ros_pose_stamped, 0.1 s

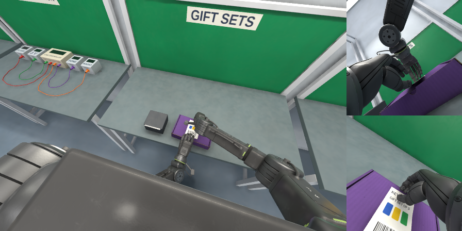R 529 7 67, 11 20 -97, 99 -6 10, 12, tips 13 27 105, 18 51 105, 4 53 106, -10 52 102, -23 55 92. L 404 2 84, 88 -11 -47, -46 5 -88, 16, tips 13 -25 104, 17 -54 105, 3 -54 105, -11 -54 102, -23 -56 91. Base. Head 17 57. Camera 114 20 745, 52 16 -84, 29 -96 0
right_pose: {position: {x: 0.5289, y: 0.0072, z: 0.0671}, orientation: {x: -0.720, y: -0.684, z: -0.112, w: 0.036}}
right_gripper: {position: 0.0122}
right_thumb: {thumb_x: 0.0134, thumb_y: 0.0274, thumb_z: 0.1047}
right_index: {index_x: 0.0178, index_y: 0.0514, index_z: 0.1049}
right_middle: {middle_x: 0.0041, middle_y: 0.0530, middle_z: 0.1055}
right_ring: {ring_x: -0.0105, ring_y: 0.0523, ring_z: 0.1020}
right_little: {little_x: -0.0231, little_y: 0.0548, little_z: 0.0921}
left_pose: {position: {x: 0.4038, y: 0.0025, z: 0.0841}, orientation: {x: -0.569, y: 0.640, z: -0.388, w: 0.342}}
left_gripper: {position: 0.0164}
left_thumb: {thumb_x: 0.0130, thumb_y: -0.0248, thumb_z: 0.1042}
left_index: {index_x: 0.0171, index_y: -0.0539, index_z: 0.1055}
left_middle: {middle_x: 0.0031, middle_y: -0.0536, middle_z: 0.1052}
left_ring: {ring_x: -0.0107, ring_y: -0.0543, ring_z: 0.1018}
left_little: {little_x: -0.0233, little_y: -0.0558, little_z: 0.0914}
base: {forward: 0.0000, left: 0.0000, turn_left: 0.000}
head: {pan: 0.297, tilt: 1.002}

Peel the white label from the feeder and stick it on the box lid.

right_pose: {position: {x: 0.5302, y: 0.0058, z: 0.0593}, orientation: {x: -0.721, y: -0.683, z: -0.112, w: 0.034}}
right_gripper: {position: 0.0141}
right_thumb: {thumb_x: 0.0112, thumb_y: 0.0260, thumb_z: 0.1050}
right_index: {index_x: 0.0170, index_y: 0.0512, index_z: 0.1048}
right_middle: {middle_x: 0.0042, middle_y: 0.0538, middle_z: 0.1059}
right_ring: {ring_x: -0.0107, ring_y: 0.0526, ring_z: 0.1025}
right_little: {little_x: -0.0232, little_y: 0.0547, little_z: 0.0921}
left_pose: {position: {x: 0.4064, y: 0.0030, z: 0.0833}, orientation: {x: -0.569, y: 0.640, z: -0.387, w: 0.341}}
left_gripper: {position: 0.0166}
left_thumb: {thumb_x: 0.0129, thumb_y: -0.0248, thumb_z: 0.1042}
left_index: {index_x: 0.0171, index_y: -0.0540, index_z: 0.1055}
left_middle: {middle_x: 0.0032, middle_y: -0.0533, middle_z: 0.1053}
left_little: {little_x: -0.0234, little_y: -0.0551, little_z: 0.0914}
base: {forward: 0.0001, left: 0.0002, turn_left: 0.000}
head: {pan: 0.295, tilt: 1.002}
